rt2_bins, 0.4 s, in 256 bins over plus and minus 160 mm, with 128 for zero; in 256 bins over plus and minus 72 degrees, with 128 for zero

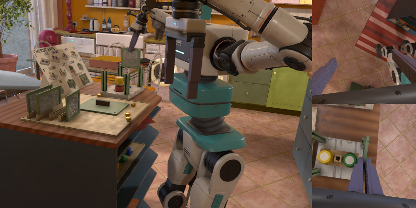R 150 -673 1107, 27 -23 -94, -64 -77 0, 5. L 310 370 1170, 0 0 -100, 0 -100 0, 128. Base. Camera 618 1008 1356, -34 -88 -32, -94 34 5

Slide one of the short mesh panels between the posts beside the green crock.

0 129 128 112 128 128 128 255 128 128 128 128 128 128 0 128 128 128
